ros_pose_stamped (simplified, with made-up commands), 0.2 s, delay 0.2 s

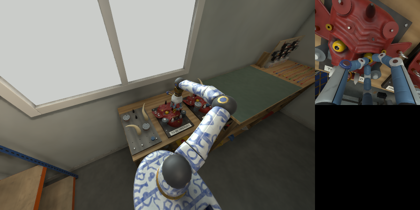R 463 -316 947, 1 1 -100, -14 -99 -1, 15, tips 0 -5 144, 18 11 146, -18 10 146. Base. Camera 9 113 1612, 60 -34 -72, -49 -87 0
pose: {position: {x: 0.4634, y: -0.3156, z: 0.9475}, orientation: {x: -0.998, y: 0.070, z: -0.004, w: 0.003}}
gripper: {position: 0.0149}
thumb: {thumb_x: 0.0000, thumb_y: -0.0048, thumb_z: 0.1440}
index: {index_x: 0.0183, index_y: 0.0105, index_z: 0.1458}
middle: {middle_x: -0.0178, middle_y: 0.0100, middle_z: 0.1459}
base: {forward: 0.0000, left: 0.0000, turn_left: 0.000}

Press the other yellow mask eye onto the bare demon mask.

pose: {position: {x: 0.4627, y: -0.3187, z: 0.9363}, orientation: {x: -0.997, y: 0.071, z: -0.002, w: 0.001}}
gripper: {position: 0.0000}
thumb: {thumb_x: 0.0000, thumb_y: 0.0029, thumb_z: 0.1411}
index: {index_x: 0.0058, index_y: 0.0035, index_z: 0.1407}
middle: {middle_x: -0.0052, middle_y: 0.0031, middle_z: 0.1401}
base: {forward: 0.0000, left: -0.0001, turn_left: 0.000}
